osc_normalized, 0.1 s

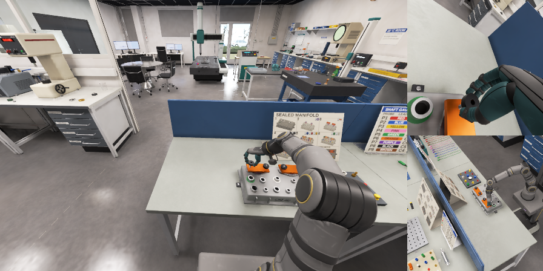R 515 -52 120, 0 1 -100, 64 77 0, 21, tips 12 19 105, 21 52 105, 6 55 105. Base. Camera 27 163 638, 81 4 -59, 5 -100 0

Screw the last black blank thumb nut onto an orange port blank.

[0.000, 0.000, 0.000, 0.000, 0.000, 0.000, 0.85, 0.001, -0.007, 0.006, 0.000, 0.000, 0.000, 0.000, 0.000, 0.000, 0.000, 0.000, 0.000]
